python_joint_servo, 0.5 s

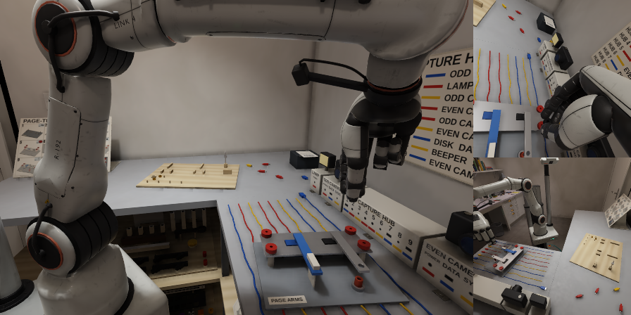R joints 61 11 85 9 94 -112, 433 -393 203, 1 0 -100, 96 29 1, 4, tips 21 53 176, 34 79 178, 9 78 178, -14 61 80, -31 60 72. Torso joints 333. Base. Camera -17 -500 380, 71 65 -27, 67 -74 0
arm.servo_j([1.067, 0.186, 1.479, 0.161, 1.636, -1.950])
arm.gripper.move(0.004)
arm.move_thumb(0.021, 0.053, 0.176)
arm.move_index(0.034, 0.079, 0.178)
arm.move_middle(0.009, 0.078, 0.178)
arm.move_ring(-0.014, 0.061, 0.080)
arm.move_little(-0.031, 0.060, 0.072)
torso.move(0.333)
base.move(0.000, 0.000, 0.000)

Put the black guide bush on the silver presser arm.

arm.servo_j([1.137, 0.284, 1.499, 0.194, 1.582, -2.080])
arm.gripper.move(0.000)
arm.move_thumb(0.022, 0.062, 0.173)
arm.move_index(0.033, 0.075, 0.176)
arm.move_middle(0.009, 0.074, 0.176)
arm.move_ring(-0.014, 0.061, 0.079)
arm.move_little(-0.031, 0.060, 0.073)
